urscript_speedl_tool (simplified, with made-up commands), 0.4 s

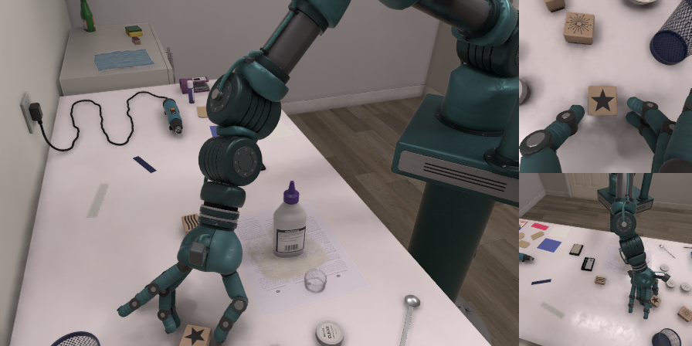R -90 518 379, -19 79 -58, -98 -11 17, 54, tips 0 -37 144, 35 101 131, 12 35 147, -12 35 147, -35 102 129. Camera 543, 0 55 83, 100 0 0

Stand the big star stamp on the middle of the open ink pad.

speedl(in_tool([0.019, -0.003, 0.020, 0.00, 0.00, 0.00]), a=5)
rq_move(146)
set_thumb([0.000, 0.006, 0.000])
set_index([0.000, 0.000, 0.000])
set_middle([0.000, -0.005, -0.001])
set_ring([0.000, -0.005, 0.000])
set_little([0.000, 0.000, 0.000])
